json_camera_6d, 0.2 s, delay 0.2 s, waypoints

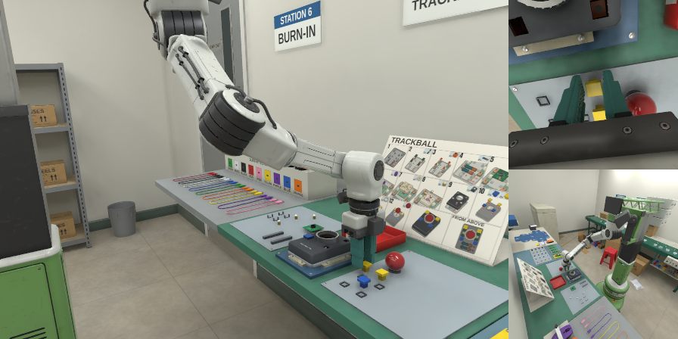R 261 215 877, 5 97 22, 86 -15 48, 27. Base. Camera 440, -5 -97 -22
{"arm": {"position": [0.261, 0.215, 0.877], "rotation": [-0.499, -0.166, 0.850, 0.865, -0.154, 0.478], "gripper": 0.027}, "base": [0.000, 0.000, 0.000]}

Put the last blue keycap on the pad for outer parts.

{"arm": {"position": [0.260, 0.205, 0.875], "rotation": [-0.492, -0.165, 0.855, 0.869, -0.147, 0.472], "gripper": 0.027}, "base": [0.000, 0.000, 0.000]}
